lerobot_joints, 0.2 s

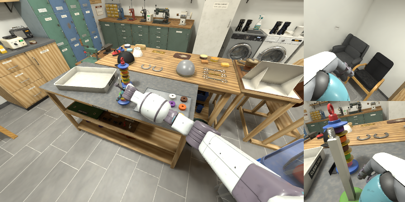R joints 63 7 -61 76 6 -56 105, 858 199 89, 30 60 -74, 90 -44 1, 85, tips 22 -14 152, 22 129 153, 9 54 93. L joints 15 136 13 135 -103 103 14, 498 492 620, 70 49 -52, 57 -82 0, 119, tips 21 13 152, 30 -130 154, 6 -130 154. Torso joints 529. Base. Head -2 45. Camera 159 -3 687, 71 -3 -70, -4 -100 0
{"right_j1.pos": 63.5, "right_j2.pos": 7.2, "right_j3.pos": -60.7, "right_j4.pos": 75.6, "right_j5.pos": 6.1, "right_j6.pos": -56.2, "right_j7.pos": 104.8, "right_grip.pos": 71, "right_thumb_x.pos": 21.7, "right_thumb_y.pos": -13.8, "right_thumb_z.pos": 151.9, "right_index_x.pos": 21.6, "right_index_y.pos": 129.0, "right_index_z.pos": 153.0, "right_middle_x.pos": 8.6, "right_middle_y.pos": 54.2, "right_middle_z.pos": 93.3, "left_j1.pos": 15.3, "left_j2.pos": 136.5, "left_j3.pos": 13.2, "left_j4.pos": 135.0, "left_j5.pos": -102.9, "left_j6.pos": 102.9, "left_j7.pos": 13.8, "left_grip.pos": 100, "left_thumb_x.pos": 21.4, "left_thumb_y.pos": 13.5, "left_thumb_z.pos": 151.9, "left_index_x.pos": 29.9, "left_index_y.pos": -129.6, "left_index_z.pos": 153.6, "left_middle_x.pos": 5.8, "left_middle_y.pos": -130.1, "left_middle_z.pos": 154.5, "t1.pos": 528.6, "forward.pos": 0.0, "left.pos": 0.0, "turn_left.pos": 0.0, "pan.pos": -2.2, "tilt.pos": 44.6}

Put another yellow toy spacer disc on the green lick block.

{"right_j1.pos": 63.3, "right_j2.pos": 9.2, "right_j3.pos": -59.9, "right_j4.pos": 79.5, "right_j5.pos": 7.1, "right_j6.pos": -58.3, "right_j7.pos": 104.0, "right_grip.pos": 61, "right_thumb_x.pos": 21.7, "right_thumb_y.pos": -2.8, "right_thumb_z.pos": 153.9, "right_index_x.pos": 21.6, "right_index_y.pos": 122.0, "right_index_z.pos": 154.9, "right_middle_x.pos": 8.6, "right_middle_y.pos": 54.2, "right_middle_z.pos": 93.4, "left_j1.pos": 15.3, "left_j2.pos": 136.5, "left_j3.pos": 13.3, "left_j4.pos": 135.0, "left_j5.pos": -102.8, "left_j6.pos": 102.9, "left_j7.pos": 13.8, "left_grip.pos": 100, "left_thumb_x.pos": 21.3, "left_thumb_y.pos": 13.5, "left_thumb_z.pos": 151.9, "left_index_x.pos": 29.9, "left_index_y.pos": -129.5, "left_index_z.pos": 153.6, "left_middle_x.pos": 5.8, "left_middle_y.pos": -130.1, "left_middle_z.pos": 154.5, "t1.pos": 528.6, "forward.pos": 0.0, "left.pos": 0.0, "turn_left.pos": 0.0, "pan.pos": -2.2, "tilt.pos": 44.6}
